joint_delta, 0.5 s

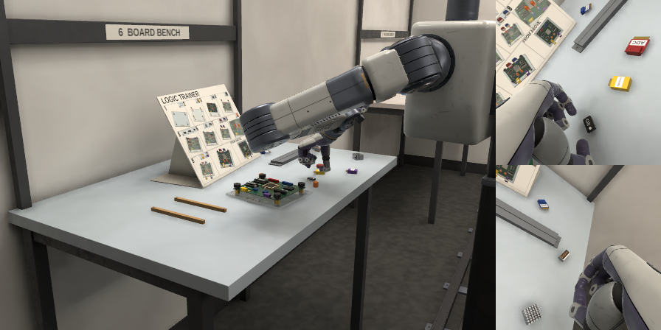R joints 39 75 -38 130 55 -75 50, 472 -310 163, 0 0 -100, 100 0 0, 0, tips 17 41 104, 19 51 106, 7 44 66, -10 42 59, -21 41 54. L joints 62 31 -93 128 22 -91 89, 421 35 36, 2 0 -100, -99 13 -2, 22, tips 17 -21 107, 17 -73 108, 6 -44 74, -10 -40 66, -22 -39 60. Torso joints 675. Base. Camera -324 1189 433, 64 -72 -27, -75 -66 0

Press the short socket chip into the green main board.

Rt501499501i501501501m500501498r500501497l500501497 L494501499496494503503501t500500500i500500500m500500500r500500500l501500500
